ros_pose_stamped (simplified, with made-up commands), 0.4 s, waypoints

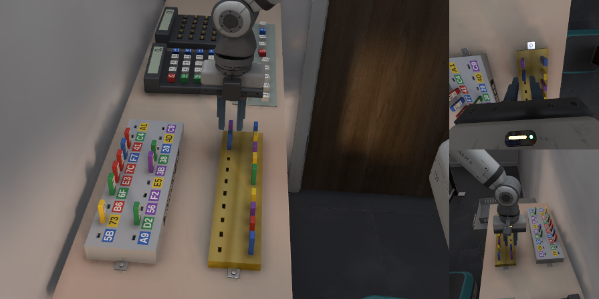R 568 -63 47, 0 0 -100, -100 -5 0, 23. Camera 498 773 636, 8 -78 -62, -99 -12 3
pose: {position: {x: 0.5684, y: -0.0627, z: 0.0471}, orientation: {x: -0.725, y: 0.689, z: -0.002, w: 0.001}}
gripper: {position: 0.0229}

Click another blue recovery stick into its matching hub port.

pose: {position: {x: 0.5685, y: -0.0628, z: 0.0207}, orientation: {x: -0.725, y: 0.689, z: -0.002, w: 0.001}}
